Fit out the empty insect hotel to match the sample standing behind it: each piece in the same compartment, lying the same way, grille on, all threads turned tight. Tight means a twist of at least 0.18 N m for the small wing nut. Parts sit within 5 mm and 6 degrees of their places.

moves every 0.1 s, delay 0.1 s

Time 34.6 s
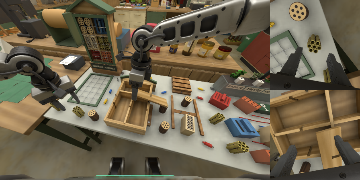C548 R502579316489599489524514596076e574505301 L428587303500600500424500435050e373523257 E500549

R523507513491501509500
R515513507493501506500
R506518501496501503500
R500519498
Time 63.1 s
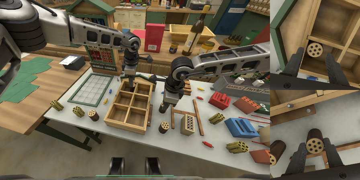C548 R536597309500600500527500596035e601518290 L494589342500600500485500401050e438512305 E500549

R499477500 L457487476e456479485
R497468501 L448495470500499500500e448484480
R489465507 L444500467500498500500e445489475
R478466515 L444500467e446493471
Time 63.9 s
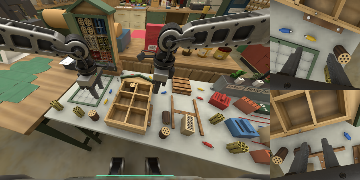C548 R522578319500600500526500597027e590509295 L454585319501600500489500401050e398503285 E500549

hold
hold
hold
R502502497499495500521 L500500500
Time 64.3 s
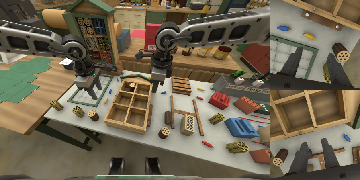C548 R521578319500600500526500597027e588509296 L454585318500600500489500401050e396504284 E500549

R505504494498488500500
R508506489497478500500
R511509485496468500500
R512510484495463500500
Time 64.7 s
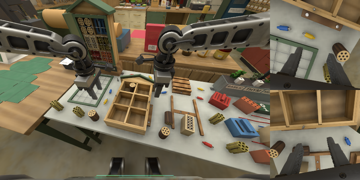C548 R524580316500600497502503600048e590511295 L454585318500600500489500401050e396504284 E500549

R512509484495462499500
R512509485495461498500e503504499
R512509486495461497500e501502500
R512509486496461497500
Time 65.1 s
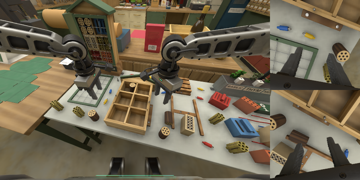C548 R529584309506599491447511584048e594514294 L454585318500600500489500401050e396504284 E500549

R513509486497461496500
R513509485497462496500
R513509486497465495500
R510507489498473496500
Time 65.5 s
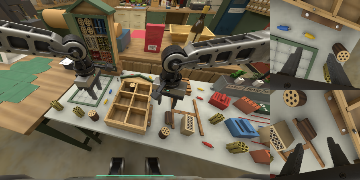C548 R535588303516598493411518542048e594516294 L454585318500600500489500401050e396504284 E500549

R507505493499483498500
R503502497500492499500
R501501499
hold
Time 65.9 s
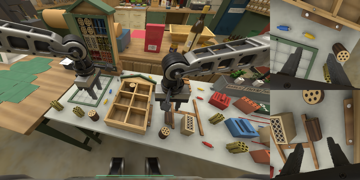C548 R537590300521598496404521520048e595517294 L454585318500600500489500401050e396504284 E500549

hold
hold
R501506500e500500500
R503514500e502503500
R506523499
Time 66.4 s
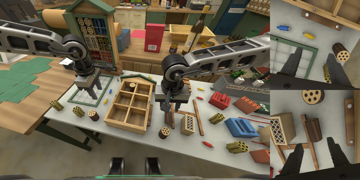C548 R537591300521598496404521521048e595517294 L454585318500600500489500401050e396504284 E500549

R507529499
R506530499
R505526499
R504518499
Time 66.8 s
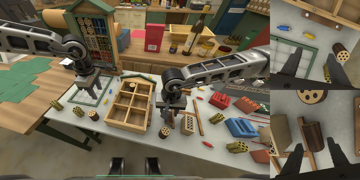C548 R540603300521598496405521521048e595523295 L454585318500600500489500401050e396504284 E500549

R503512499
R501506499
hold
R500500500
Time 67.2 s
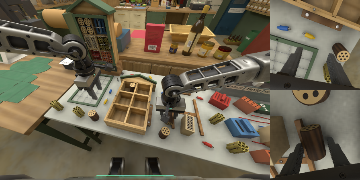C548 R541608299521598496405521521048e596526295 L454585318500600500489500401050e396504284 E500549

R500500500500500500481
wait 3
R500500500500500500492
hold
hold
R500493500 L500496500
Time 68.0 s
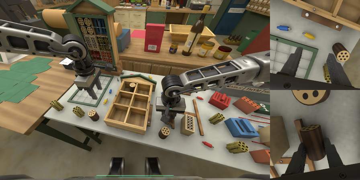C548 R541608299521598496405521521035e596526295 L454585318500600500489500401050e396504284 E500549

R500484500 L501491500500500499500
R500472500 L506484499500499497500
R499464500499502501500 L512480498499497493500
R497462500494510503500e508481492 L518481499499495489500
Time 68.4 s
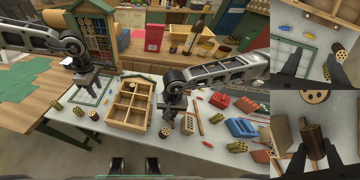C548 R541601299521598496404521521035e597523294 L455581318502600500490500401050e395503283 E500549

R493465500489518506500e508486492 L522484499499494486500
R487473503487523509500 L525487498499494484500
R481482506487526511500 L528489498500493483500
R476489510488527513500 L529489499500493483500
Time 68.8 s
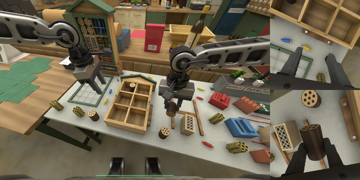C548 R538586300509597480410517540035e600517290 L464574318522598499498500400050e392504281 E500549

R473491513489527514500 L529489498501494483500
R472492515490526515500 L528489498501493484500e496504497
R471492517492526516500 L529489498501493484500e497503498
R470492518494527517500 L530489499502494483500e498505500
